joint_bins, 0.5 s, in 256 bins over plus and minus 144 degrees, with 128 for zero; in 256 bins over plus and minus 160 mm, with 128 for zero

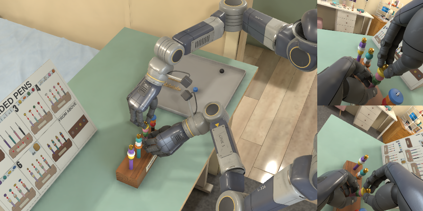R joints 40 84 -88 89 85 -56 -1, 543 -87 157, -1 0 -100, 65 76 -1, 5, tips 15 37 124, 24 58 126, 6 56 125, -10 40 64, -21 39 57. L joints -14 38 -61 78 -30 -94 152, 538 -80 86, 74 -36 -57, -43 -90 0, 6, tips 15 -37 124, 21 -58 125, 4 -58 126, -12 -53 122, -27 -54 109. Torso joints 629. Base. Camera 393 808 1111, 9 -71 -70, -99 -12 0

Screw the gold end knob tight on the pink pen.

119 131 125 134 102 110 189 0 127 129 129 128 128 128 128 128 128 128 129 127 128 129 127 128 128 128 128 128 128 128 0 128 128 128 128 128 128 128 128 128 128 128 128 128 128 128 127 128 128 128
